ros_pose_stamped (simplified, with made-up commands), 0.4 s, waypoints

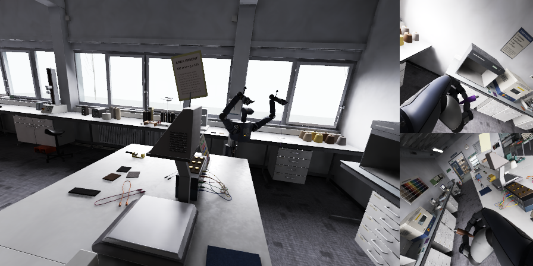R 409 -321 672, 82 44 -38, 43 -90 -10, 2, tips 18 34 106, 19 57 108, 6 44 64, -10 43 56, -22 42 51. L 392 372 673, 82 -43 -38, -43 -90 10, 1, tips 17 -35 106, 19 -56 108, 6 -45 62, -10 -43 56, -22 -42 51. Base. Camera 1545 -1829 761, -78 57 -25, 58 81 7
right_pose: {position: {x: 0.4089, y: -0.3214, z: 0.6718}, orientation: {x: -0.815, y: -0.158, z: -0.532, w: 0.164}}
right_gripper: {position: 0.0016}
right_thumb: {thumb_x: 0.0181, thumb_y: 0.0340, thumb_z: 0.1062}
right_index: {index_x: 0.0187, index_y: 0.0568, index_z: 0.1082}
right_middle: {middle_x: 0.0062, middle_y: 0.0444, middle_z: 0.0636}
right_ring: {ring_x: -0.0101, ring_y: 0.0430, ring_z: 0.0562}
right_little: {little_x: -0.0215, little_y: 0.0420, little_z: 0.0515}
left_pose: {position: {x: 0.3916, y: 0.3723, z: 0.6727}, orientation: {x: 0.816, y: -0.155, z: 0.531, w: 0.165}}
left_gripper: {position: 0.0011}
left_thumb: {thumb_x: 0.0174, thumb_y: -0.0345, thumb_z: 0.1060}
left_index: {index_x: 0.0186, index_y: -0.0564, index_z: 0.1076}
left_middle: {middle_x: 0.0064, middle_y: -0.0448, middle_z: 0.0624}
left_ring: {ring_x: -0.0104, ring_y: -0.0433, ring_z: 0.0555}
left_little: {little_x: -0.0221, little_y: -0.0418, little_z: 0.0508}
base: {forward: 0.0000, left: 0.0000, turn_left: 0.000}

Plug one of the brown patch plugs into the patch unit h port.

right_pose: {position: {x: 0.4069, y: -0.3212, z: 0.6724}, orientation: {x: -0.815, y: -0.158, z: -0.533, w: 0.164}}
right_gripper: {position: 0.0000}
right_thumb: {thumb_x: 0.0193, thumb_y: 0.0370, thumb_z: 0.1043}
right_index: {index_x: 0.0195, index_y: 0.0519, index_z: 0.1058}
right_middle: {middle_x: 0.0061, middle_y: 0.0444, middle_z: 0.0637}
right_ring: {ring_x: -0.0102, ring_y: 0.0431, ring_z: 0.0559}
right_little: {little_x: -0.0210, little_y: 0.0420, little_z: 0.0518}
left_pose: {position: {x: 0.3890, y: 0.3722, z: 0.6726}, orientation: {x: 0.816, y: -0.155, z: 0.532, w: 0.165}}
left_gripper: {position: 0.0000}
left_thumb: {thumb_x: 0.0188, thumb_y: -0.0428, thumb_z: 0.1026}
left_index: {index_x: 0.0204, index_y: -0.0485, index_z: 0.1031}
left_middle: {middle_x: 0.0064, middle_y: -0.0449, middle_z: 0.0624}
left_ring: {ring_x: -0.0106, ring_y: -0.0436, ring_z: 0.0553}
left_little: {little_x: -0.0215, little_y: -0.0413, little_z: 0.0511}
base: {forward: 0.0088, left: 0.0000, turn_left: -0.010}
